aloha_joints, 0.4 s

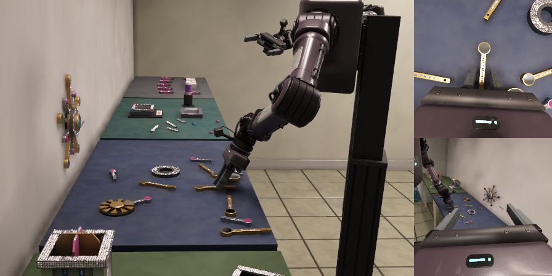R joints 79 128 -96 121 -2 72 -131, 329 -345 398, 40 91 -7, 85 -35 39, 110. L joints -1 65 -61 129 9 -71 -90, 319 230 18, 44 18 -88, 39 -92 0, 30. Torso joints 804. Base. Camera -27 1538 539, 27 -92 -27, -96 -29 3
[-0.014, 1.129, -1.065, 2.250, 0.153, -1.247, -1.565, 0.27, 1.373, 2.236, -1.667, 2.120, -0.040, 1.263, -2.288, 1.00, 0.804, 0.000, 0.000, 0.000]

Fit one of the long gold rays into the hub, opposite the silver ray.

[-0.002, 1.128, -1.083, 2.241, 0.165, -1.242, -1.569, 0.00, 1.373, 2.236, -1.667, 2.120, -0.040, 1.263, -2.288, 1.00, 0.804, 0.000, 0.000, 0.000]
